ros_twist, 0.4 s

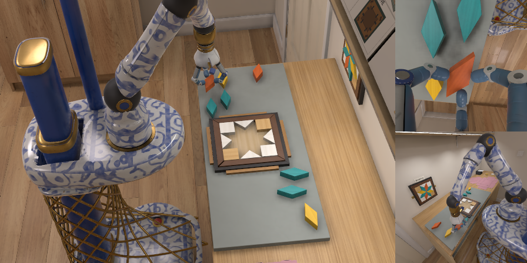R 329 276 875, 0 0 -100, -93 37 0, 35, tips 0 -28 133, 20 13 132, -20 13 132. Base. Camera 283 -1316 2230, 0 70 -71, 100 -6 -7

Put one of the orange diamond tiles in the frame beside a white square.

twist: {linear: {x: 0.057, y: -0.222, z: 0.013}, angular: {x: 0.00, y: 0.00, z: -1.41}}
gripper: {position: 0.020}
thumb: {thumb_x: 0.000, thumb_y: 0.000, thumb_z: 0.000}
index: {index_x: 0.000, index_y: 0.000, index_z: 0.000}
middle: {middle_x: -0.002, middle_y: 0.000, middle_z: 0.001}
cmd_vel: {linear: {x: 0.000, y: 0.000}, angular: {z: 0.000}}
